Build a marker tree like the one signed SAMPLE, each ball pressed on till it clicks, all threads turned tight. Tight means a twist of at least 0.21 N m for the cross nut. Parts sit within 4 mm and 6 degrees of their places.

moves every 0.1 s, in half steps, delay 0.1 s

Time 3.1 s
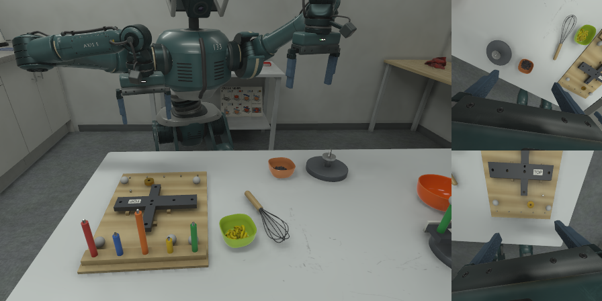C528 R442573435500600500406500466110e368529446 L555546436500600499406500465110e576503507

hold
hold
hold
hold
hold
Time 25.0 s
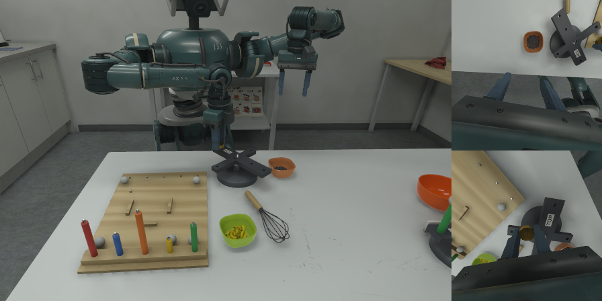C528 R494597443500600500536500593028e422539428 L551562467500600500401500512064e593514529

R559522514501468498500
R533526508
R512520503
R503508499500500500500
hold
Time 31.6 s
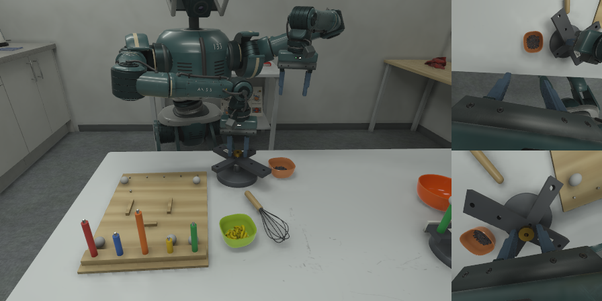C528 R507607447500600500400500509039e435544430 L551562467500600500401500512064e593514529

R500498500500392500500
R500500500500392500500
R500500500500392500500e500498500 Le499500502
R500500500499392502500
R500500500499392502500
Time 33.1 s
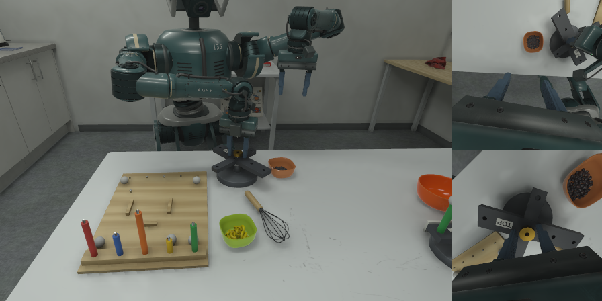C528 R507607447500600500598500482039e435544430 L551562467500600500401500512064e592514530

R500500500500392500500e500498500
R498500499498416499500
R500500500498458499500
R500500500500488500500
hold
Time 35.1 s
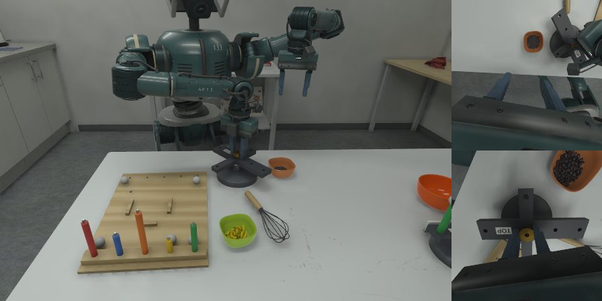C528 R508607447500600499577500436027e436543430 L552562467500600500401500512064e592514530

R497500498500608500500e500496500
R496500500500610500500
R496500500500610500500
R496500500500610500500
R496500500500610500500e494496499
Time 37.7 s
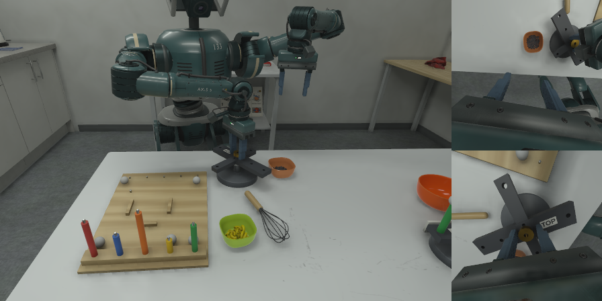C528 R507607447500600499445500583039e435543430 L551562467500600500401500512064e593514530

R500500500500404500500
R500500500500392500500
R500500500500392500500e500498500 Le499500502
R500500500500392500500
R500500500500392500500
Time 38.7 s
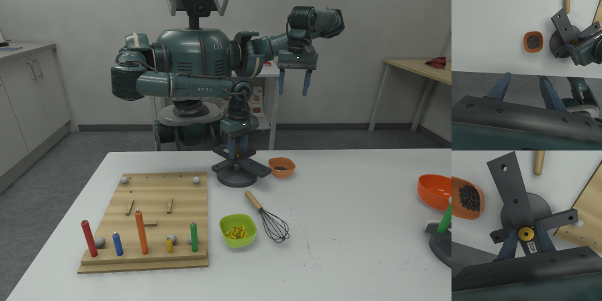C528 R507607447500600499430499429039e435543430 L551562467500600500401500512064e592514530

R500500500500392500500
R500500500500392500500
R500500500499392502500
R500500500499392502500e500498500
R500500500500392500500
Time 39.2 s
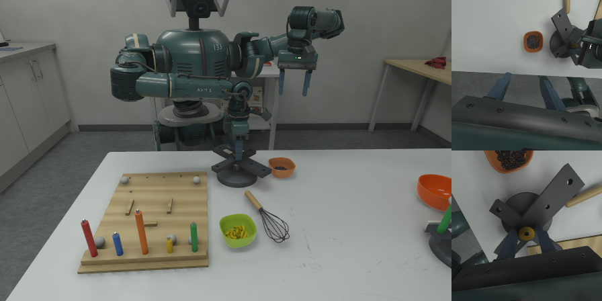C528 R507607447500600500520500402039e435544430 L551562467500600500401500512064e592514530

R500500500500392500500
R500500500500392500500e502498501
R500500500500392500500
R500500500500392500500
R500500500500392500500
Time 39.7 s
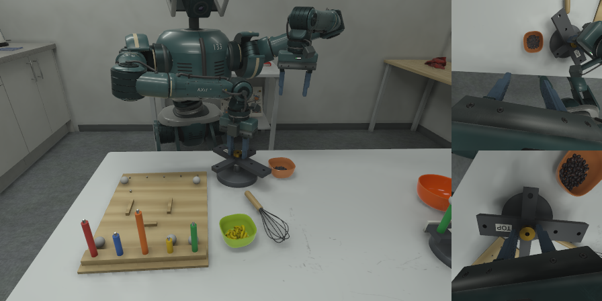C528 R507607447500600500592500462039e435544430 L551562467500600500401500512064e592514530

R500500500500394500500e502496501
R500500500500392500500
R500500500500414500500
R500500500500456500500
hold
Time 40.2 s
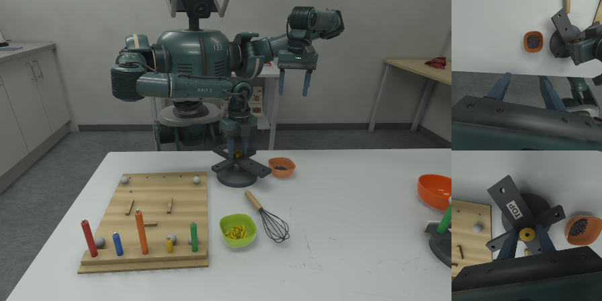C528 R507607447500600500586500551039e435544430 L551562467500600500401500512064e592514530

hold
R500500500500502500477
hold
hold
hold
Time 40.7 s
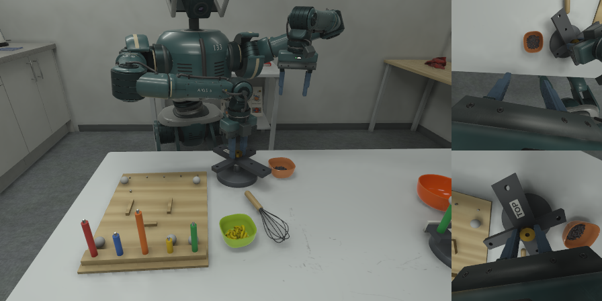C528 R507607447500600500583500555028e435544430 L551562467500600500401500512064e592514530

hold
hold
R498500499500524500500
R498500499500564500500
R498500499500596500500e500494500
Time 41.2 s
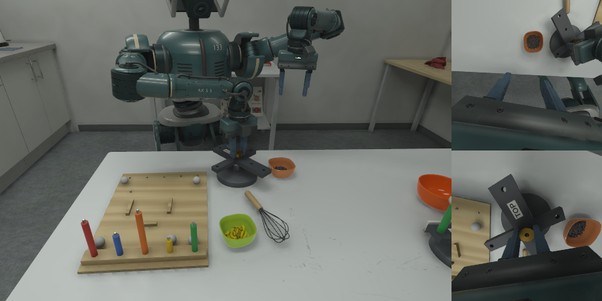C528 R507607447500600500589500545027e435544430 L551562467500600500401500512064e592514530

R498500499500608500500
R498500499500610500500
R498500499500608500500
R498500499500610500500e502498501
R497500498500610500500
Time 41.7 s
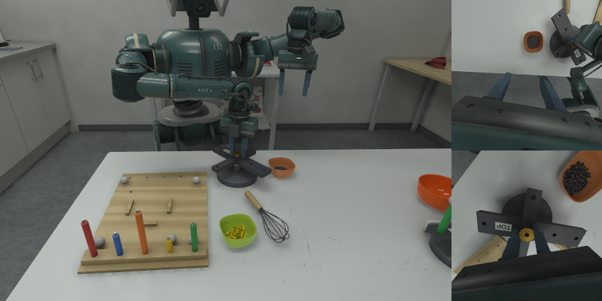C528 R508607447500600500588500453027e435544430 L551562467500600500401500512064e592514530

R497500498500610500500
R497500498500608500500e500496500
R496500500500610500500
R496498500500610500500
R496498500500610500500e498496499 Le499500502
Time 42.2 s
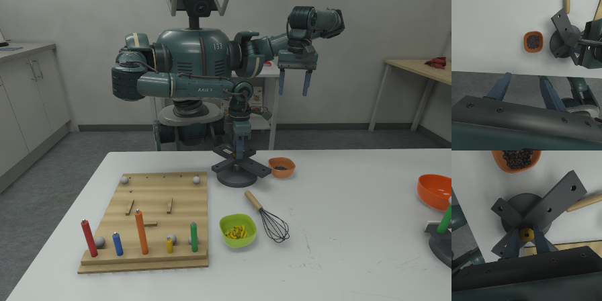C528 R508607447500600499509499400027e435544430 L552562467500600500401500512064e592514530

R496498500500608500500
R497498501500610500500
R497498501500608500500e500498500
R497498501500610500500
R497498501500608500500
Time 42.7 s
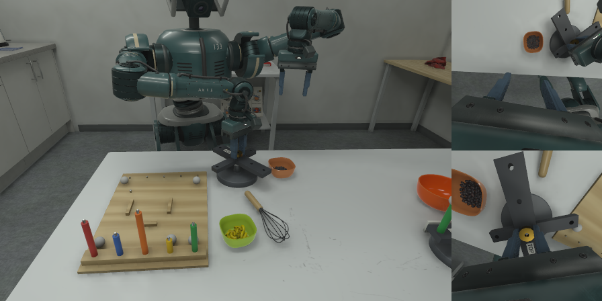C528 R508607446500600499422499437027e436544430 L551562467500600500401500512064e592513530

R496498502501608498500e498496499 Le499500502
R496498502501610498500 Le501506498
R497498501501610498500
R499498502501608498500
R499498502501608498500e500500500
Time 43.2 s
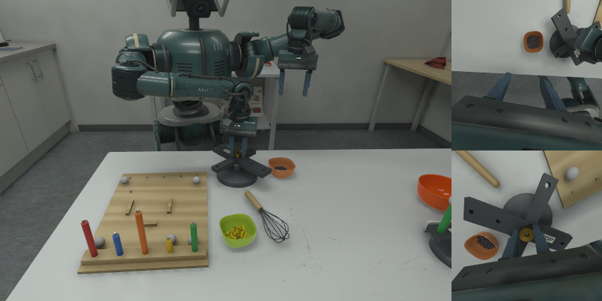C528 R507607446499600499404500529027e435543430 L552562467500600500401500512064e592514530

R499498502500610500500
R499498502500586500500
R499498502500544500500
hold
hold
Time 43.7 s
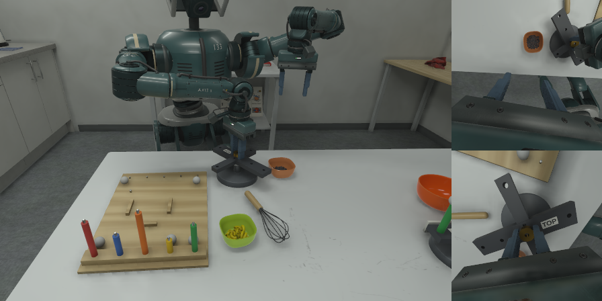C528 R507607446499600500445500583027e435544430 L551562467500600500401500512064e592514530

R499498502500500500512
hold
hold
hold
R501500498500492500500
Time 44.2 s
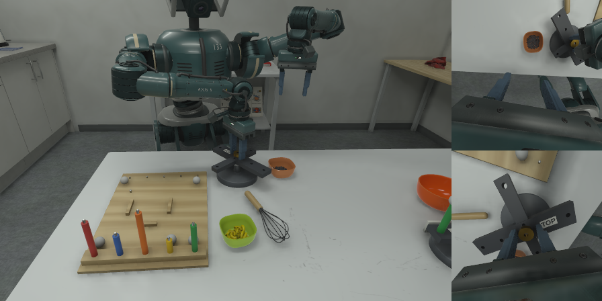C528 R507607447499600500445500583039e435543430 L551562467500600500401500512064e592514530

R500500500500456500500e500496500
R500500500500416500500
R500500500500396500500
R500502500500392500500e500500500
R500500500500392500500
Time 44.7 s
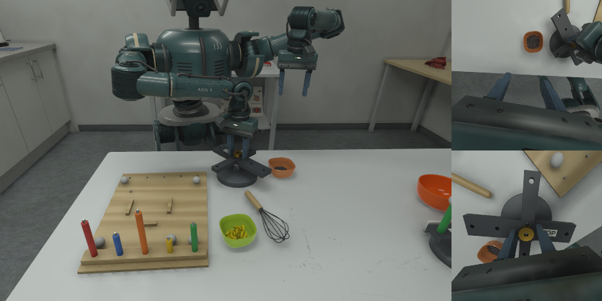C528 R507607447499600499407500538039e435543430 L551562467500600500401500512064e593514530

R500500500500394500500
R500500500500392500500
R500500500500392500500e500496500 Le499500502
R500500500500392500500
R500500500500392500500
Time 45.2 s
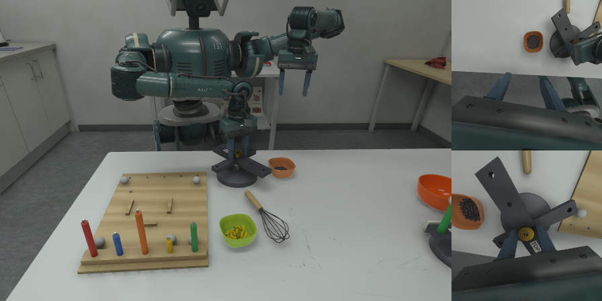C528 R507607446500600499417500444039e435543430 L551562467500600500401500512064e593514530

R500500500500392500500
R500500500500392500500e502498501
R500500500499392502500
R500500500499392502500
R500498500500392500500
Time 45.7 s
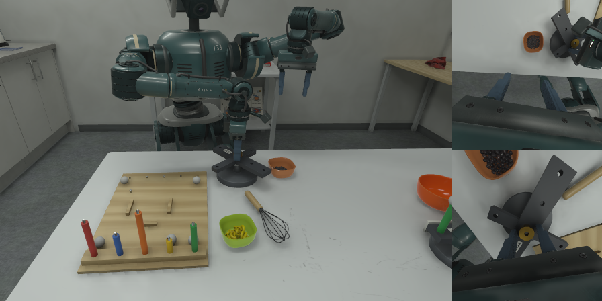C528 R507607447500600499501499400039e435544430 L552562467500600500401500512064e592514530

R500500500500392500500e500496500
R500500500500392500500
R500500500500392500500
R500500500500392500500
R500500500500392500500e500498500
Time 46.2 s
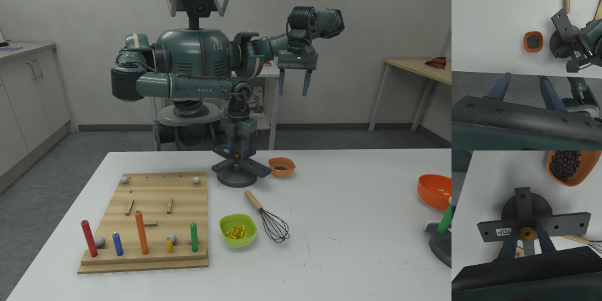C528 R507607447500600500584500445039e435544430 L551562467500600500401500512064e592514530

R500500500500392500500
R500500500500392500500
R500500500500394500500
R500500500500400500500e500496500 Le499500502
R500500500500436500500
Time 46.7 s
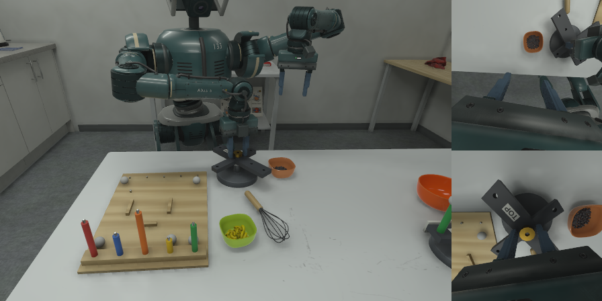C528 R507607447500600500592500538039e435544430 L551562467500600500401500512064e592514530

R500500500500476500500
hold
R500500500498500499477
hold
R500500500500500500500
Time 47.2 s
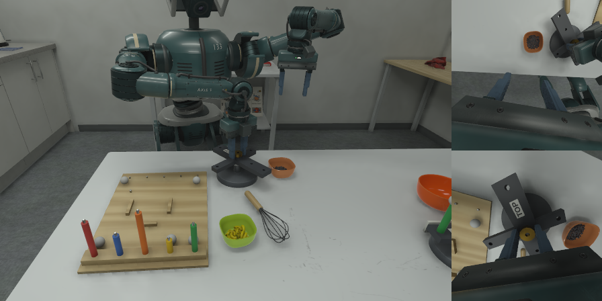C528 R507607447500600499583500556029e435544430 L551562467500600500401500512064e592513530

hold
R498500499500508500500
R498500499500546500500
R498500499502588501500
R498500499502610501500e500500500
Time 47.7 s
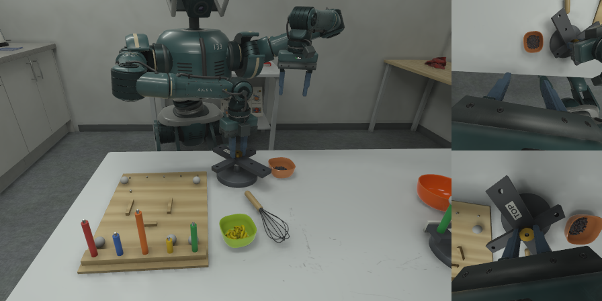C528 R507607447500600499590500545027e435544430 L552562467500600500401500512064e592513530

R498500499500614500500 Le502506497
R498500499500614500500
R498500499500614500500e500500500
R497500498500614500500
R497500498500614500500e498496499 Le498500499
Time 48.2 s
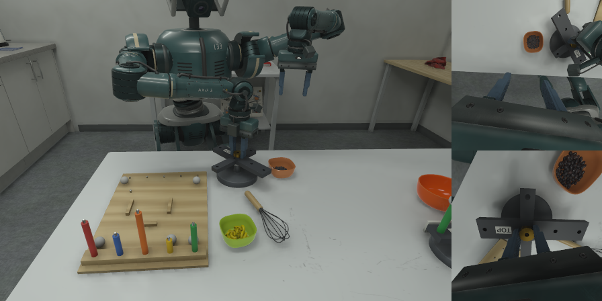C528 R508607447500600499580500440027e435544430 L552562467500600500401500512064e593514529

R497500498500616500500
R496500500500616500500
R496500500500614500500e494496499
R496500500500614500500
R496500500500614500500
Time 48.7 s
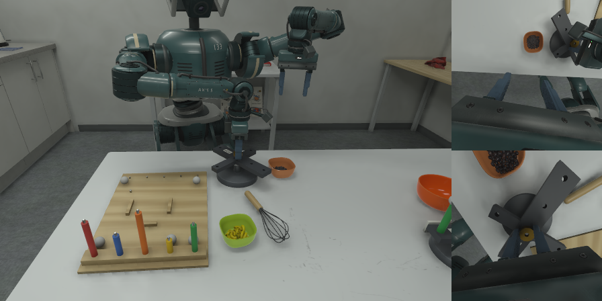C528 R508607446500600499489499401027e436544430 L552562467500600500401500512064e593514530

R496500500500614500500e500500500
R497500501500614500500
R496500502500614500500e500498500
R496500502500614500500
R496500502501612498500e498496499 Le499500502
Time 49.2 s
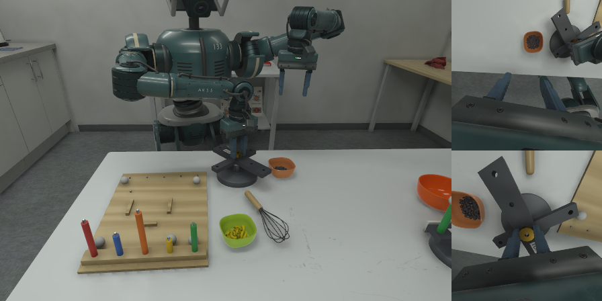C528 R508607446499600499409499458027e436544430 L551562467500600500401500512064e593514529

R496500502501596498500
R496500502500576500500
R498500503500560500500
R499500502500546500500
R499500502500532500500
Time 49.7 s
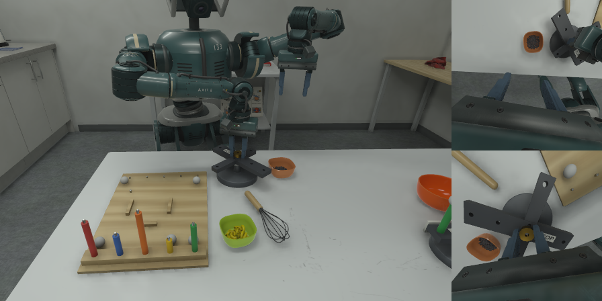C528 R507607446499600499404500529027e435543430 L551562467500600500401500512064e592514530

R499500502500522500500
R499500502500514500500
hold
hold
R499500502500502500512
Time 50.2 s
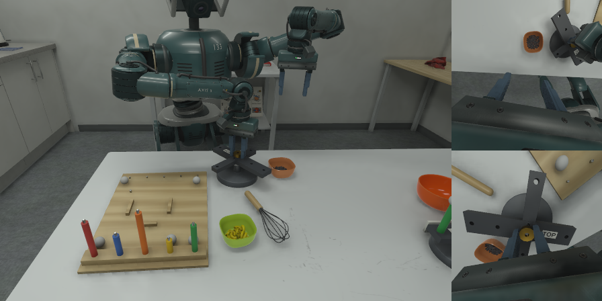C528 R507607446499600499409500541027e435544430 L551562467500600500401500512064e592514530

hold
hold
hold
hold
hold
R493482500
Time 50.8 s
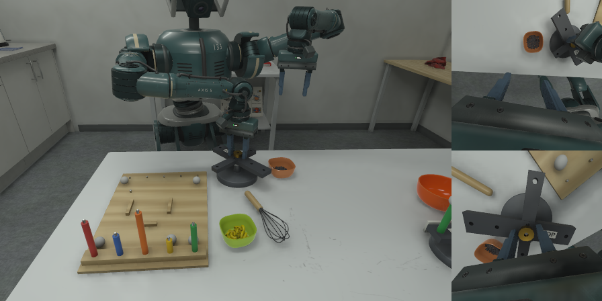C528 R507608447499600499409500541039e435544430 L551562467500600500401500512064e592514530

R484466500500498500497e483472497
R457464498492488502500e466466494
R427476494482476508500e453468493
R414496488473466510500e444476492
R411514482469460509500e440478495
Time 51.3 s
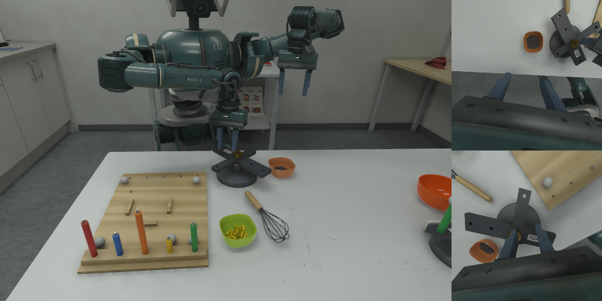C528 R496601446498599490405501530036e429538429 L551562467500600500401500512064e592514530

R415528475465456507500
R421538469465456505500
R437542465473464503500
R457542463481474500500
R477534465488486500500
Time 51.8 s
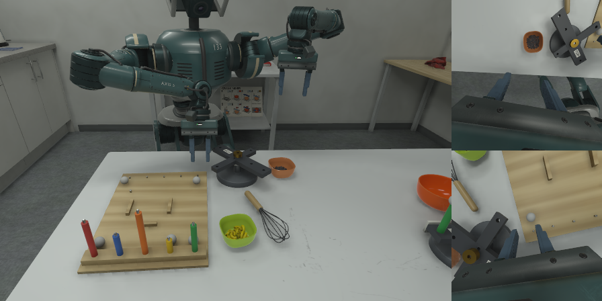C528 R477610438502593463400500494036e412536428 L551562467500600500401500512064e592514530

R489526472
R498514485
hold
hold
hold
hold
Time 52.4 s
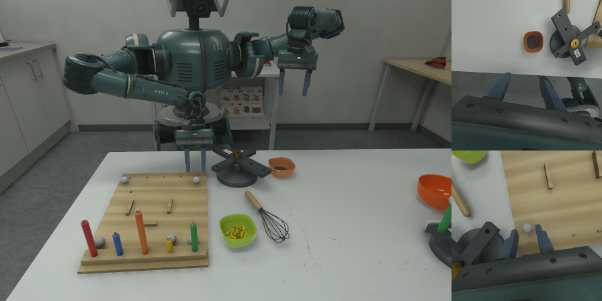C528 R474614433504591459400500490036e408539428 L551562467500600500401500512064e592514530

R502518489
R503536483
R501544487e504518498
R501538494
R501522498
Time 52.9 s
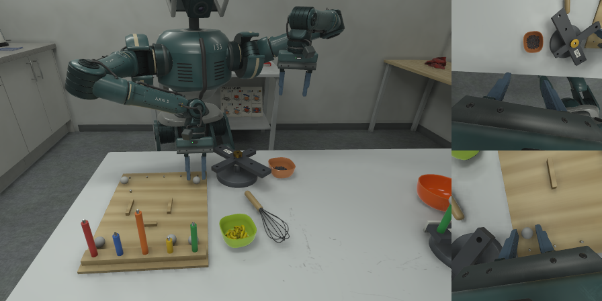C528 R475621431504591459400500490036e408542428 L551562467500600500401500512064e592514530

hold
hold
R500500500500500500475
hold
hold
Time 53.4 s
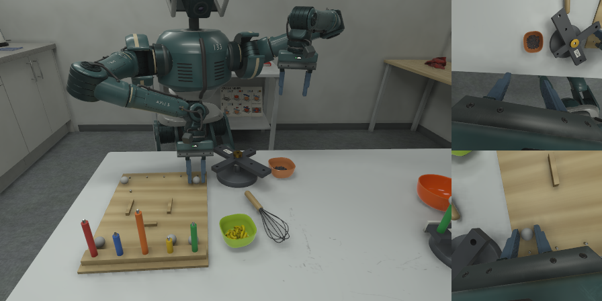C528 R475623431504591459400500490031e409543428 L551562467500600500401500512064e592514530

hold
hold
hold
R497480493
R494458483
R487440462
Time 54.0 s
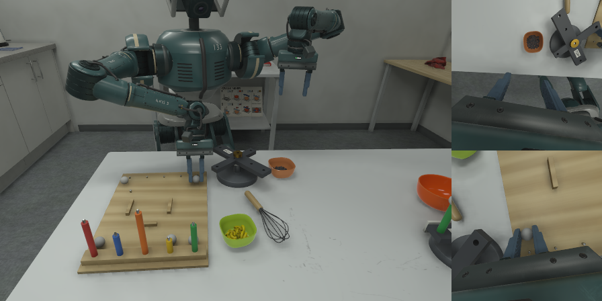C528 R474620430504591459400500490023e408543428 L551562467500600500401500512064e592514530

R478432443
R474432426e442456515
R471434415e450460517
R470440410e455468517
R469444407
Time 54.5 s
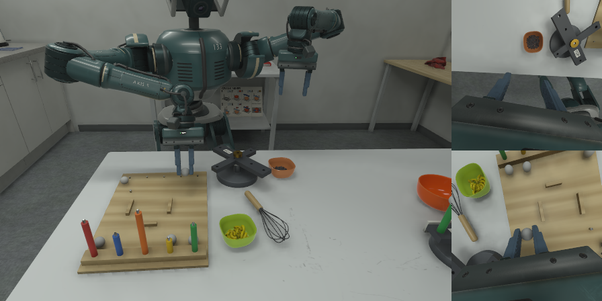C528 R468603412504591460400500490023e396532431 L551562467500600500401500512064e592514530

R467448406
R468450404
R469454403
R470460401
R472464398e508494498
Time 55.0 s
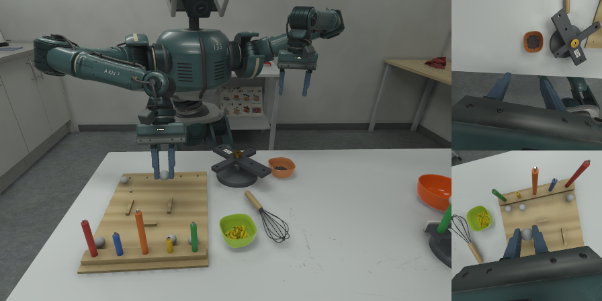C528 R460590387504592460400500490023e388529434 L551562467500600500401500512064e592514530

R474472399e520496493
R479482406497500501500e527502490
R482494417e528512489
R490504438e527510490
R497510459
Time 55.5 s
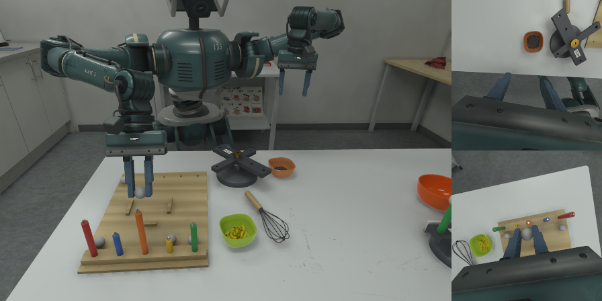C528 R454585365504592460400500490023e394529432 L551562467500600500401500512064e592514530

R501508479
hold
hold
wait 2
R497504501
R496510500
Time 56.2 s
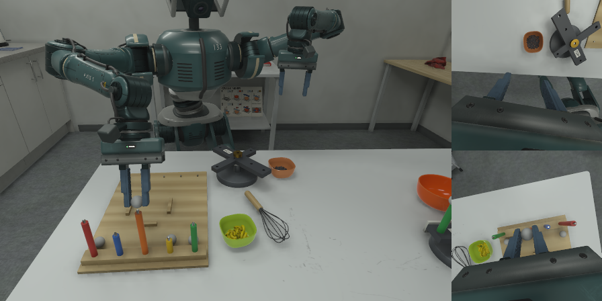C528 R454586359504591459400500490023e397531431 L551562467500600500401500512064e592514530

R496512500
R498512499
R500510500
R502510501
R501508503
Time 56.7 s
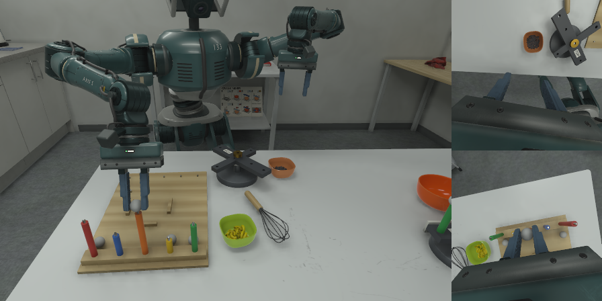C528 R453589359504591459400500490023e396532431 L551562467500600500401500512064e592514530

hold
hold
hold
R498514499503500499500
R498528499504500500500
R497536501
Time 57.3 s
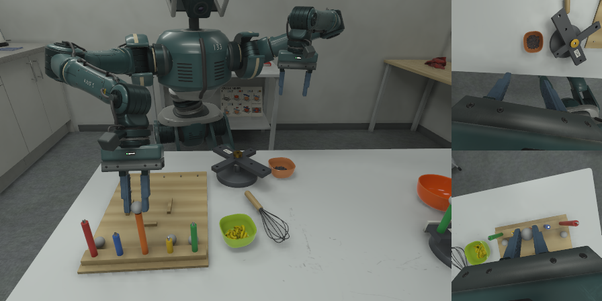C528 R453590359504591460400500490023e396533431 L551562467500600500401500512064e592514530

R496546500505500503500
R493554500508500502500
R495556501510500503500
hold
hold
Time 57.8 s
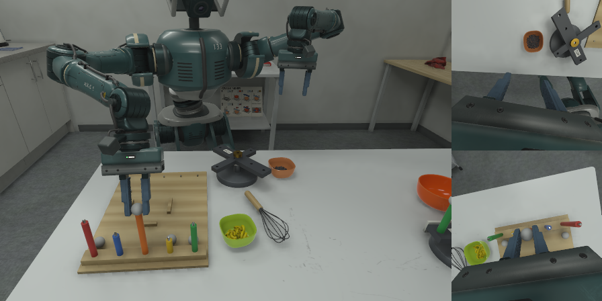C528 R453592359505591460401501490023e397534431 L551562468500600499401500512064e592514530

R495528501505502503500
R496512502503500502500
R497496501499500502500
R499484502e498484503
R500474500
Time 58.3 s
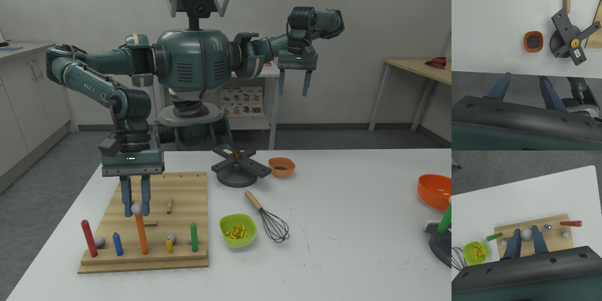C528 R453592359504592460401500490023e396534431 L551562467500600500401500512064e592514530

R500472500
R500478500
R500482500
R500488500
hold
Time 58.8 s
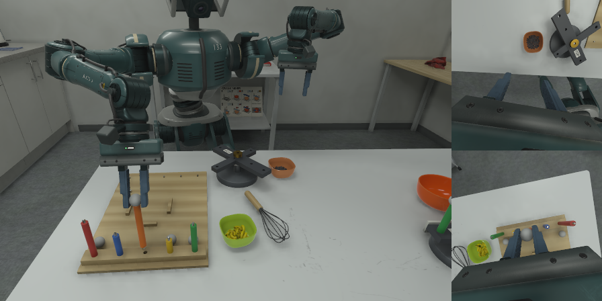C528 R453587359503592460400499490023e396531431 L551562467500600500401500512064e592514530

hold
hold
R504488521
R508474545
R523462572
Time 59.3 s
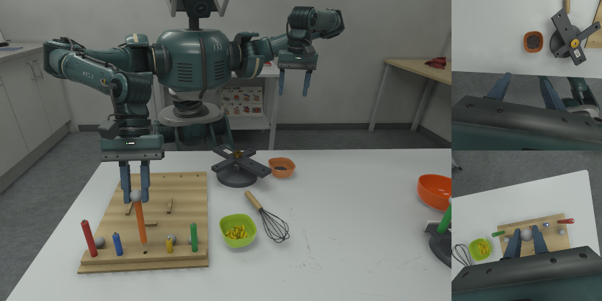C528 R454584362503592460400499490023e396530432 L551562467500600500401500512064e592514530

R536460589
R547462600e496464511
R553464603
R557468604
R559472605
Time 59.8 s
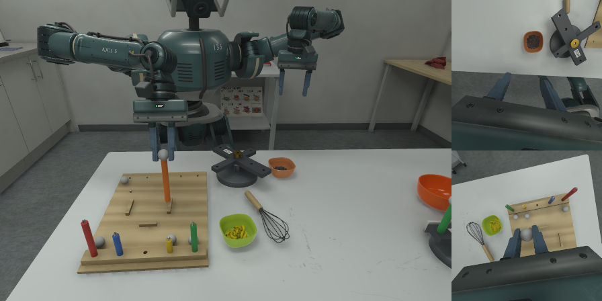C528 R465574386504591459400500490023e392522435 L551562467500600500401500512064e592514530

R563474605e537468501
R563480602e546466502
R564484603e556468500
R564492603e562472502
R560504594
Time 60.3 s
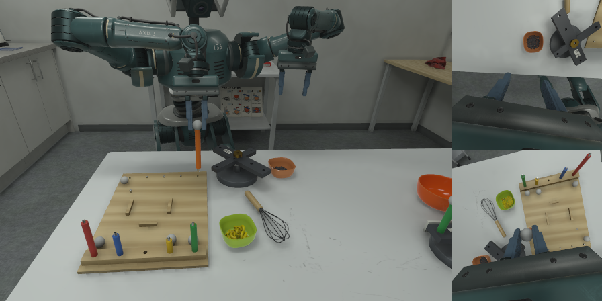C528 R481568414503591459400499490023e403514435 L551562467500600500401500512064e592514530

R552516580
R536526554501500498500
R519530530
R507522511
R501508503
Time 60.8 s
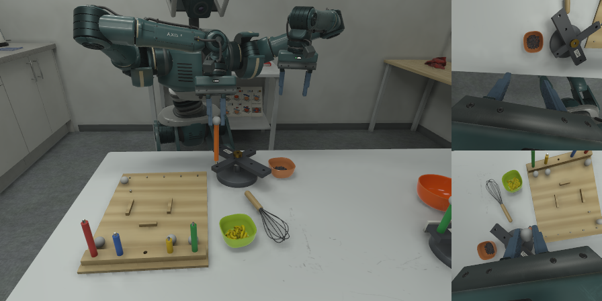C528 R491573429504591460400500490023e417512435 L551562467500600500401500512064e592514530

hold
hold
hold
R501504503
R501508505
R500510504
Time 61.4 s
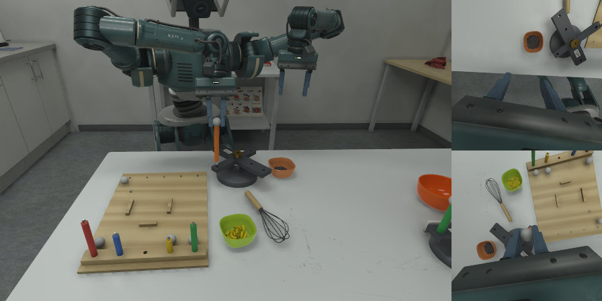C528 R491574429504591460400500490023e417513435 L551562467500600500401500512064e592514530

R501512503501500498500
R500514500
R500514500
R500516500
R500518500
